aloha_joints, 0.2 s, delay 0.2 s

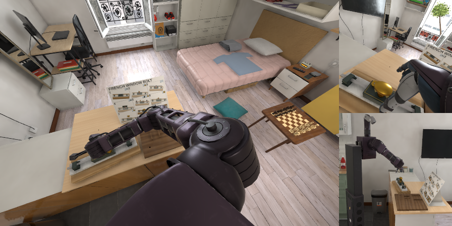R joints 49 15 -81 92 8 -75 112, 519 61 226, 17 35 -92, 92 -40 2, 59, tips 12 -9 103, 13 88 104, 5 37 63, -8 34 55, -18 33 49. Torso joints 919. Base. Head -48 55. Camera 100 -55 809, 38 -43 -82, -74 -67 0
[0.855, 0.270, -1.422, 1.605, 0.146, -1.314, 1.949, 0.73, 0.012, -0.009, 0.103, 0.013, 0.088, 0.104, 0.005, 0.037, 0.063, -0.008, 0.034, 0.055, -0.018, 0.033, 0.049, 0.919, 0.000, 0.000, 0.000, -0.837, 0.959]

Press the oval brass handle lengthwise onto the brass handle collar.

[0.845, 0.315, -1.416, 1.722, 0.149, -1.388, 1.952, 0.75, 0.013, -0.011, 0.103, 0.013, 0.089, 0.104, 0.005, 0.037, 0.063, -0.008, 0.034, 0.055, -0.018, 0.033, 0.049, 0.919, 0.000, 0.000, 0.000, -0.836, 0.959]
